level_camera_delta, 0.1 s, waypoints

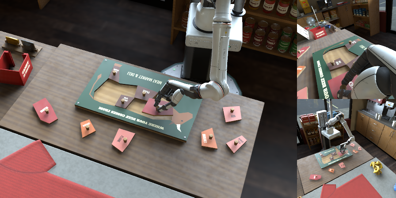R 58 1400 1092, -66 67 -33, -45 -1 89, 3, tips 22 48 177, 23 81 178, 9 64 89, -15 61 79, -31 59 72. Base. Camera 1487, 1 78 63, 100 -1 0

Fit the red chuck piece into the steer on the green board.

R495516505500507501497t502514496i502486495m500499500r500500500l501499501
